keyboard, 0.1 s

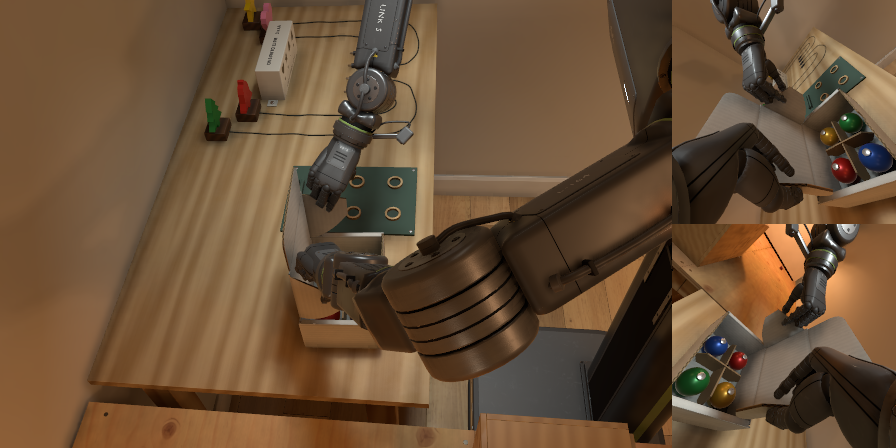R -87 799 677, -31 95 1, -40 -11 -91, 8, tips 12 20 105, 14 44 106, 6 37 62, -8 33 56, -18 33 50. L -99 799 517, -30 95 3, 25 11 -96, 9, tips 12 -17 105, 14 -42 105, 5 -36 62, -9 -34 56, -18 -32 50. Base. Camera 983, -8 78 62, 100 10 0

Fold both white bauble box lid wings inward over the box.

R> s2 i1 q3 j1 x8 thumb 0 5 -2 index 1 -4 -3 middle 0 0 -3 ring 0 -1 -1 little 1 0 -2 L> d1 w1 k1 e3 j1 x9 thumb 0 -4 -1 index 0 3 -1 middle 0 0 -1 ring 0 0 -1 little 1 1 -1
